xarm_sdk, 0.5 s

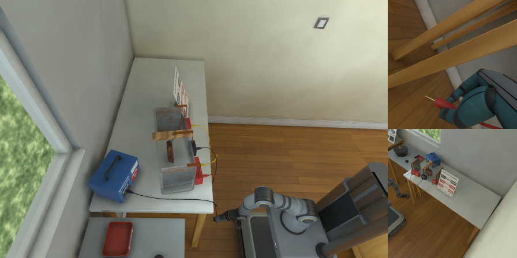R 460 -81 407, 10 -28 -95, 99 16 6, 2, tips 13 30 104, 13 50 105, 5 38 52. Base. Camera 714 421 1906, -6 -65 -76, -100 1 7
arm.set_servo_cartesian([460.4, -80.5, 406.6, 176.5, 17.1, 98.0])
arm.set_gripper_position(18)
arm.move_thumb(12.7, 29.6, 103.9)
arm.move_index(13.2, 49.6, 105.0)
arm.move_middle(5.2, 38.1, 52.5)
base.move(0.0, 0.0, 0.0)

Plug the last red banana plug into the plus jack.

arm.set_servo_cartesian([444.1, -65.4, 455.5, 175.5, 2.1, 78.8])
arm.set_gripper_position(1)
arm.move_thumb(15.7, 49.4, 95.6)
arm.move_index(17.0, 29.7, 96.0)
arm.move_middle(5.1, 38.2, 52.3)
